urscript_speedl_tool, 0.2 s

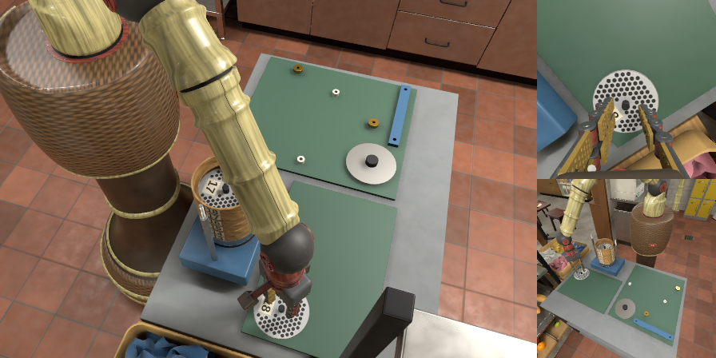R 28 891 273, 0 100 0, 63 0 -78, 36. Base. Camera 959, 0 84 54, 100 0 0

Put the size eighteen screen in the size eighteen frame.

speedl(in_tool([-0.002, -0.007, 0.076, 0.00, 0.00, 0.00]), a=5)
rq_move(185)
set_base([0.000, 0.000, 0.00])
